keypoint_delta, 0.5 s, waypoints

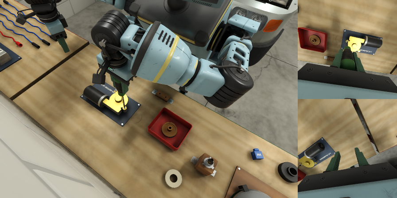R -335 471 548, 0 100 0, -58 0 82, 46. L -80 448 328, -1 100 0, -81 -1 59, 29. Base. Camera 1494, 3 85 53, 100 -3 0

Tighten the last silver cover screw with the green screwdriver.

R500500500 L499495499525500484479500520 B500500500
